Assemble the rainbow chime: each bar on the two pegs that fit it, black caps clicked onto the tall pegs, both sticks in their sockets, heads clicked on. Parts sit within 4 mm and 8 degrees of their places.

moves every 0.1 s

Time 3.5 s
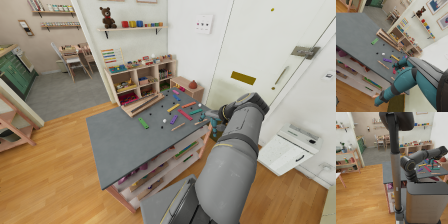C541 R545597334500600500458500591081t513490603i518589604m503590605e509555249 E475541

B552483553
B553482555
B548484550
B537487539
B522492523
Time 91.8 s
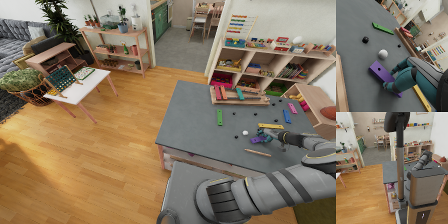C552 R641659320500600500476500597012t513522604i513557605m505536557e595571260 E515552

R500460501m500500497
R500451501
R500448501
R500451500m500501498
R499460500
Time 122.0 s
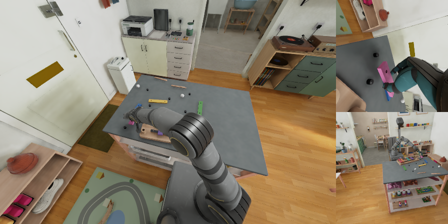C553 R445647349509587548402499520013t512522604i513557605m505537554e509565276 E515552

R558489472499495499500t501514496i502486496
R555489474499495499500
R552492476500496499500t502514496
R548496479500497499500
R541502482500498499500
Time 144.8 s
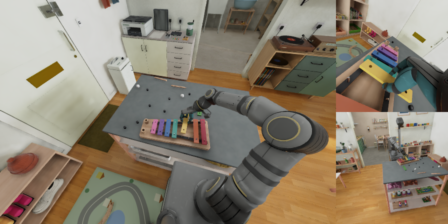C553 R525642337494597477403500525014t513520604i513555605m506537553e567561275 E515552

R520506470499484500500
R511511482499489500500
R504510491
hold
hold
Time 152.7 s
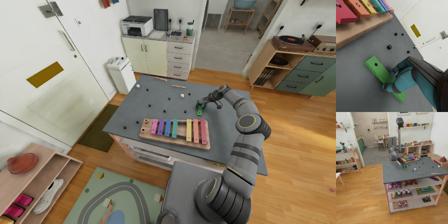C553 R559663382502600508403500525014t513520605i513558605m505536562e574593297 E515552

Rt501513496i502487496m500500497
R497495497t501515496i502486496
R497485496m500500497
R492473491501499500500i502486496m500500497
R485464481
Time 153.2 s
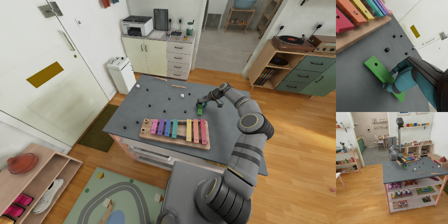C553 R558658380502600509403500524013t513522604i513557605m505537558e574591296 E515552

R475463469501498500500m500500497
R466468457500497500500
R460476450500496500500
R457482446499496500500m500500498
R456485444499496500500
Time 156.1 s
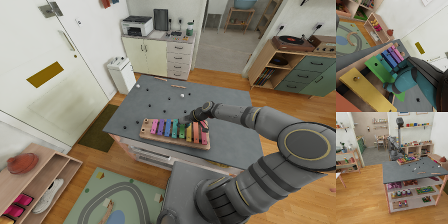C553 R520647332498600510401497514013t513522604i513557605m505537553e567556265 E515552

R498508499t502514496
R498508499
R499507499
R499506498
R498504498
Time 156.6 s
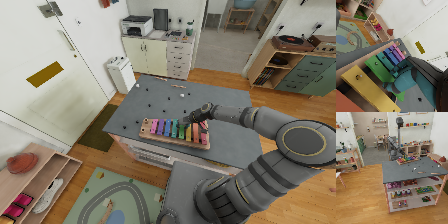C553 R520650332498600510401497514013t513522604i513557605m505537553e569557267 E515552

R498503499
hold
hold
hold
R498502499t501510498i501490498
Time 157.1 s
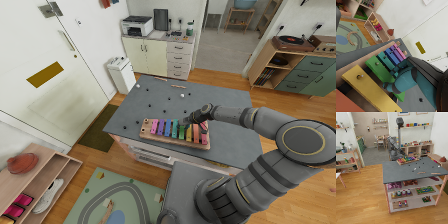C553 R520651332498600510401497514013t513522604i513557605m505537553e569558267 E515552

R498504499t500503499i500496499
Rt500499500i500501500
R499501499t500499500i500501500
R498494499i500501500
R497487499
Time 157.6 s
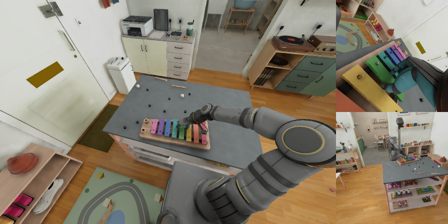C553 R519651332498600510401497514016t513520604i513559605m505537553e569558268 E515552

R490481501
R482479503
R474480505499500500500
R472484506t500499500m500499504
R479490504t500498500m500500505
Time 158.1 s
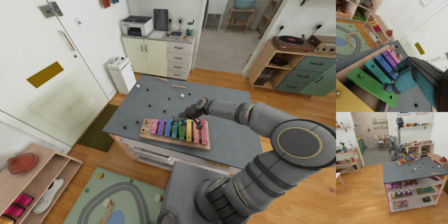C553 R512643334498600509401497514016t513520604i513559605m505537555e564555267 E515552

Ri500501500m500500505
Rm500500505
Rm500500502
Rm500500502
hold
Rt500497501i500504501m500500505
Rt500488502i501512502m499503519
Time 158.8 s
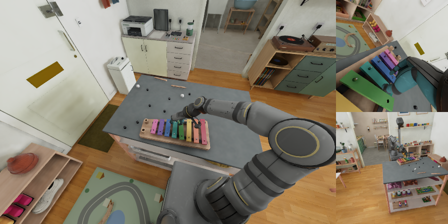C553 R510642334498600509401497514019t513518604i513562605m505537562e563555267 E515552

Rt500479501i503521501m498521537
Rt500476498i503520499m498541537
Rt500483497i503516497m499548523
Ri503508498m500530507
Rt500496499m500517501
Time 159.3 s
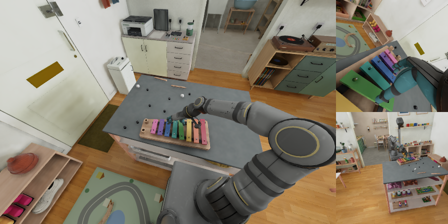C553 R510642334498600509401497514081t513491604i517588605m503583605e563555267 E515552

Rm500507500
hold
R497499500t500502501i500497501m500497500
R493493501t500508501i500492501m500491500
R485486503t500512501i500489501m500489500
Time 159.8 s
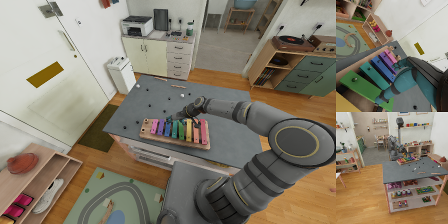C553 R510641335498600509401497514081t513492604i518585606m503585606e562555267 E515552

R469486507499501499500t500511501i500489500m500489500
R453491511498501499500t500509501i500490500m500489500
R440500514t500505499i500490500m500488500
R435507516498500500500t500503499i500489500m500488500
R433511516498500500500t500506499i500489500m500488500
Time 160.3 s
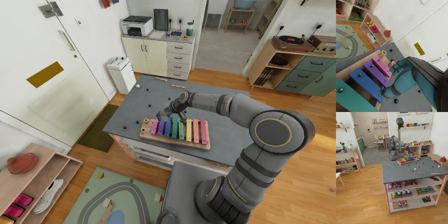C553 R491638339499600506401498514049t513505605i518567606m503567606e554556276 E515552

R432513517498501500500t500508499i500495499m500494499
R432513516498501500500t500509500i500495500m500496500
R432513516498501500500t500510500i500497500m500498500
R433514517t500502500i500496500m500497500
R434517517498500499500t500501500i500499500m500499500
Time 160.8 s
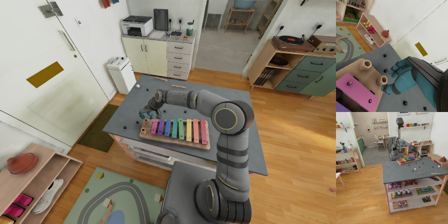C553 R463643347499600502401499515030t513517605i518559605m503559605e537566291 E515552

R443521514t500501500i500499500
R453524511t501508499i500496499m500499499
R470524507500501500500t500504500i500501500m500501500
R483522504m500501500
R493515502
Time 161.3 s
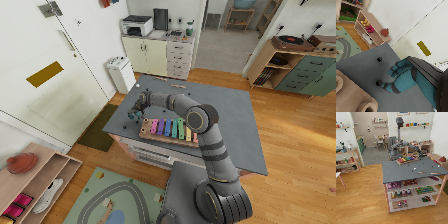C553 R446652351500600500401500516025t513520605i518558605m503559605e523579298 E515552

Ri500501500
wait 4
R499502499
hold
hold
hold
R498509500
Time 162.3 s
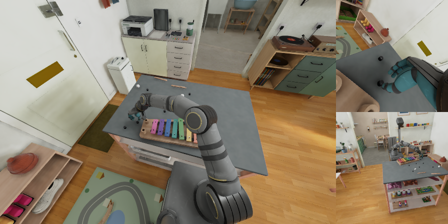C553 R445653352500600501401500516026t513520605i518559605m503559605e523580299 E515552

R497516501
R497522501499500500500
R498521500
R499518500
R499515500
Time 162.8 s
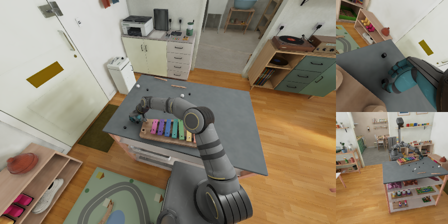C553 R445660352500600500401500516026t513520605i518559605m503559605e522584300 E515552

hold
R498506499
hold
hold
hold
Rt500504500i500497500m500497500
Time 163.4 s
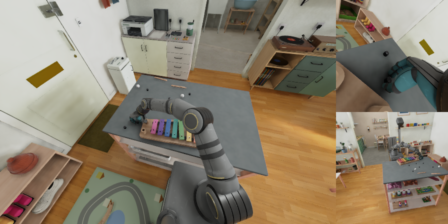C553 R445663352500600500401500516026t513520605i518559605m503559605e522585301 E515552

Rt500506500i500495500m500495500
Rt500506500i500495500m500495500
Rt500506500i500495500m500495500
Rt500505500i500495500m500495500
Rt500505500i500495500m500495500
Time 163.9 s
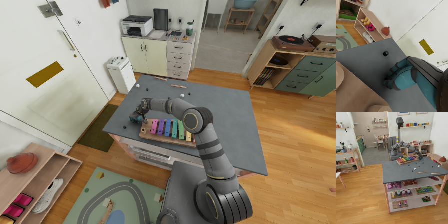C553 R445663352500600500401500516012t513528605i518552606m503552605e522585301 E515552

Rt500501500m500497500
Rt500505498i500498499m500499499
Rt501510496i500496498m500498498
Rt501513495i499494497
R499500500m500497499
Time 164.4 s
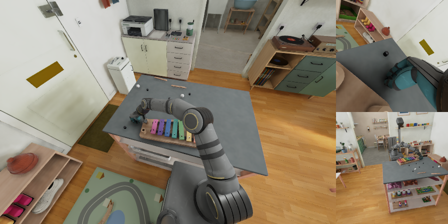C553 R445663352500600500401500516008t513530604i518550605m503552605e522585301 E515552

R499492499t500506499i500496499
R501481498i500496499
R509469493
R520462487t500506498
R534462478
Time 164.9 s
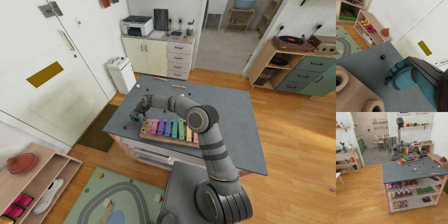C553 R448654350500600500401500516008t513530605i518550605m503551605e525578298 E515552

R544468472t500508497m501496498
R551476467t500509497i499495499
R554481466t500510497i499495498
R555485465
R554488465m500495498
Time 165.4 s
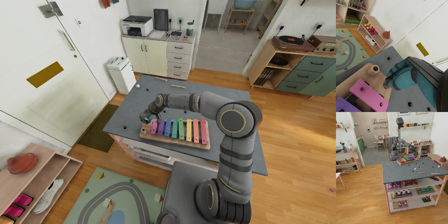C553 R469642337499600500401499516008t513530604i517550605m503551605e543561285 E515552

R549496468
R541504473
R527512482
R514515489
R504512495t500507497i500496499m501496498
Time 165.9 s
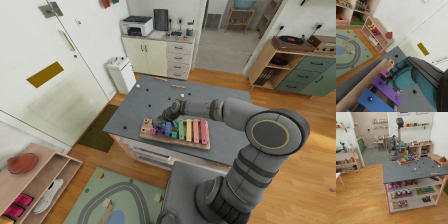C553 R486643327500600500401500516008t513530604i517550605m503551605e552555274 E515552

Rt499506498i500497499
R499503500
hold
Rm500497499
hold
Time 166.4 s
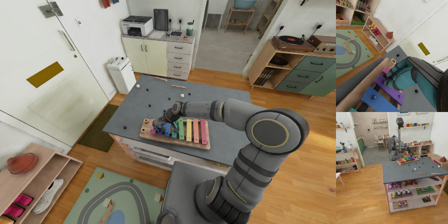C553 R486644327500600500401500516008t512530604i518550605m504551605e553555275 E515552

R499502498
R500503498
R500504498
R500504499
R499505499
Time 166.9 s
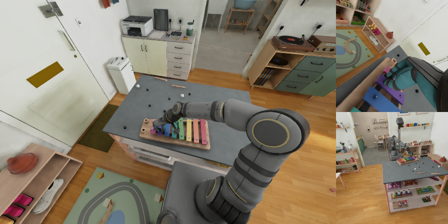C553 R487645326500600500401500516008t512530604i518550605m503552605e553555274 E515552

R498507500
R498508500
R498509500
R498508499
R498507499t501507498m500496499
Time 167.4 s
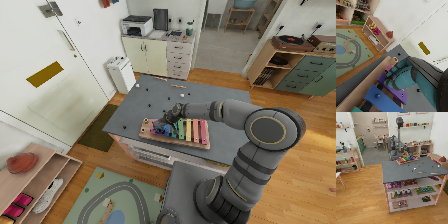C553 R487648326500600500401500516008t512530604i518550605m503552605e553556276 E515552

hold
hold
hold
Rt500504499i500499500m500498499
Rt500501500i500499500m500499500
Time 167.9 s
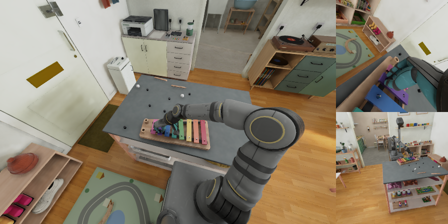C553 R487649326500600500401500516008t513530604i518550605m503551605e554557277 E515552

R498501500t500499500i500501500m500501500
Rt500499500i500501500m500502500
Rt500498500i500502500m500503500
Rt500498500i500503500
hold
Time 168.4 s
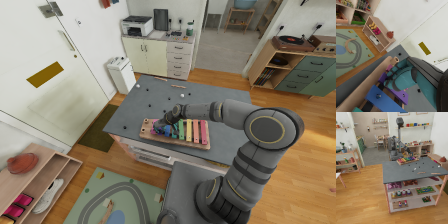C553 R487648326500600500401500516014t513527605i518552605m503554605e554557277 E515552

Rt500498500i500501500
R499500499t500498500
hold
R498498500i500501500
R497495501
